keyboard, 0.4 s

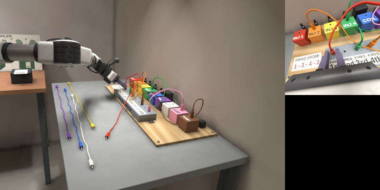R -82 372 1204, 71 64 30, 39 0 -92, 21. Base. Camera 443, 2 33 94, 100 -6 0

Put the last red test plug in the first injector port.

> a16 r17 s7
